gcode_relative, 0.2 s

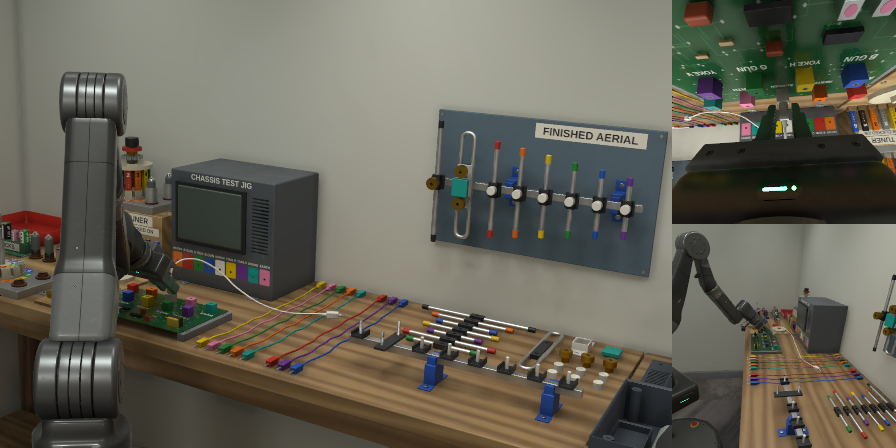R 226 560 57, 51 52 -68, -72 70 0, 21. Base. Camera 99 -1245 644, 26 94 -24, 97 -25 4

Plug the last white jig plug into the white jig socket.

G91 G1 X-5.6 Y-7.6 Z15.7 A0.0 B0.0 C0.0 S26.8
